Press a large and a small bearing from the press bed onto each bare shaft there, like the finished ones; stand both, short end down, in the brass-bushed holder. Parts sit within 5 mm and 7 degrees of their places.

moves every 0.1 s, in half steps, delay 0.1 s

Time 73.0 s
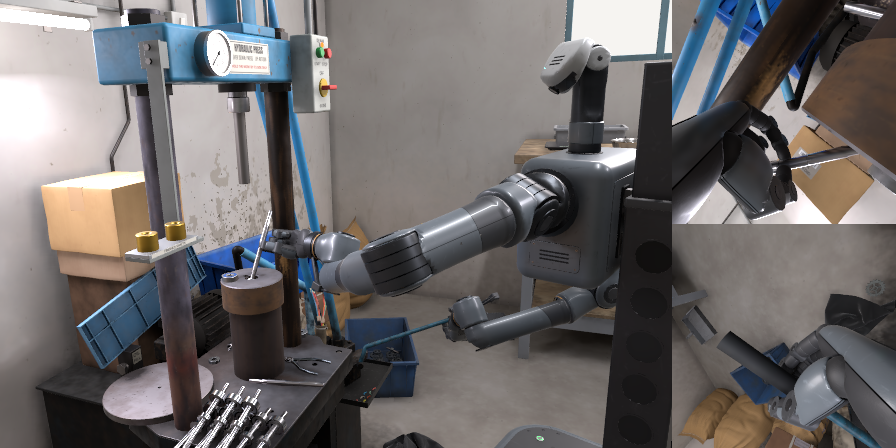C514 R581661617483500598520598503018t517530623i525564624m506564624r486564621e665624573 L451583558401483500503478402000t518466608i525447609m506455563r486457556e522564452

L503500498
L505502496
L502504496
L499504496
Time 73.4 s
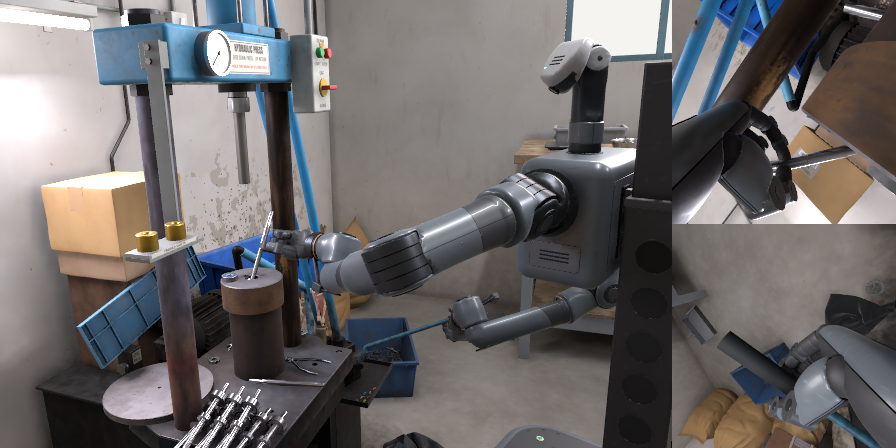C514 R581661617483500598520598503018t517530623i525564624m506564624r486564621e665624573 L451583558401483500503478402000t518466608i525447609m506455563r486457556e522564451

L498508494
L501500502
L500498503
hold
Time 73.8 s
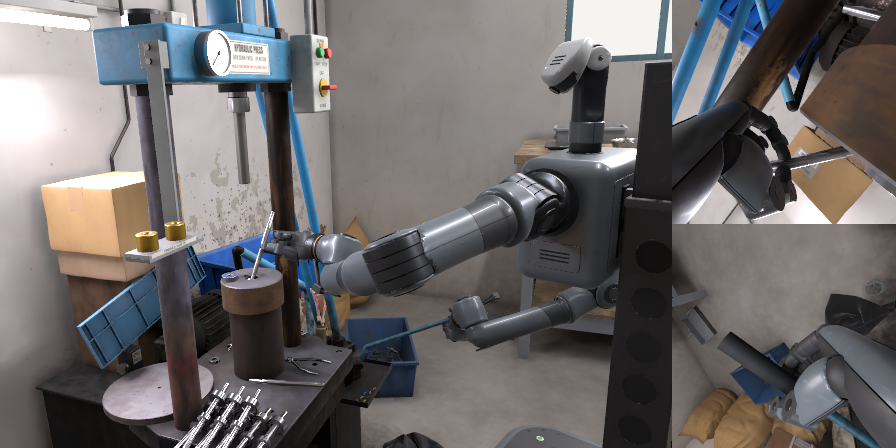C514 R581661617483500598520598503018t517530623i525564624m506564624r486564621e665624573 L452583557401483500503478402000t517466608i525447609m506455563r486457556e522564451

hold
hold
hold
L500496503500502497500
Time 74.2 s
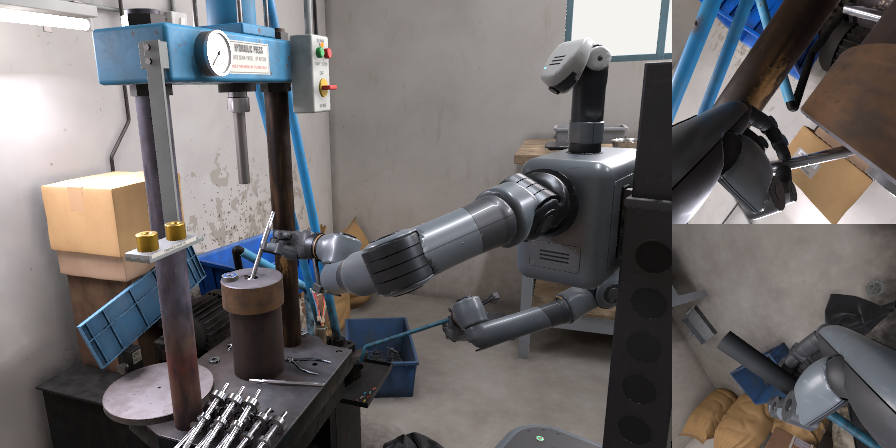C514 R581661617483500598520598503018t517530623i525564624m506564624r486564621e665624573 L451583558401484500503478402000t517466608i525447609m506455563r486457556e522564451

L500496503498502494500
L495494504496502485500
L490496503494504477500
L488496504493504472500
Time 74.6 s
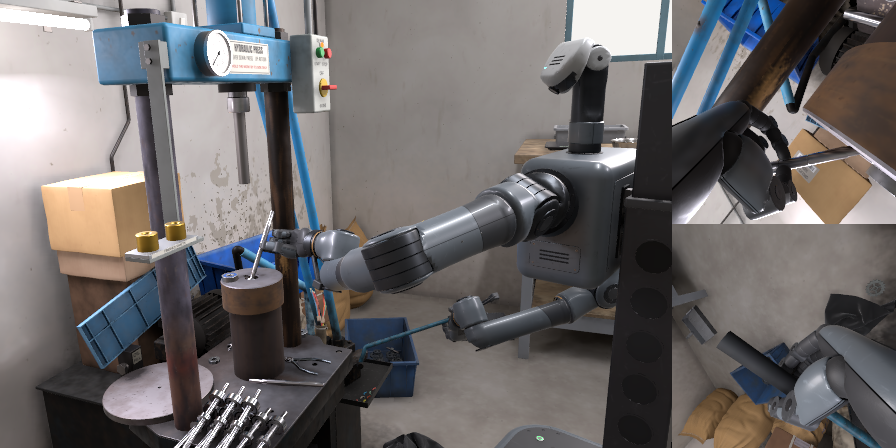C514 R581661617483500598520598503018t517530623i525564624m506564624r486564621e665624573 L450583558400491502500476403000t517466608i525447609m506455563r486457556e522560451

L490496503492504473500
L490494503493504478500
L491496502495502481500
L496498501498502488500
